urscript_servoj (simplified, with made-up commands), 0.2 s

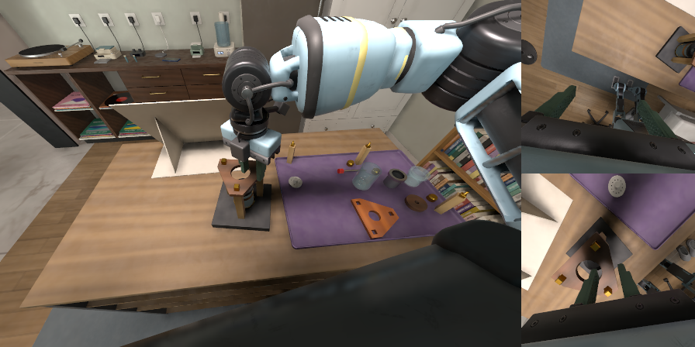R joints 136 25 -101 104 -76 83 -54, 467 -72 188, 1 0 -100, -75 -66 0, 35. L joints 156 64 -82 121 -51 115 -113, 330 300 383, 0 0 -100, 0 -100 0, 110. Torso joints 384. Base. Camera 197 -20 502, 62 -17 -76, -26 -97 0
right: servoj([2.3798, 0.4295, -1.7577, 1.8200, -1.3184, 1.4519, -0.9434])
right: rq_move(174)
left: servoj([2.7274, 1.1195, -1.4274, 2.1081, -0.8975, 2.0124, -1.9741])
left: rq_move(0)
set_torso([0.384])
set_base([0.000, 0.000, 0.0000])

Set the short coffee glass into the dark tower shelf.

right: servoj([2.4168, 0.5114, -1.7324, 1.8528, -1.2850, 1.5018, -0.9754])
left: servoj([2.7276, 1.1179, -1.4276, 2.1081, -0.8972, 2.0119, -1.9728])
set_base([0.000, 0.000, -0.0001])
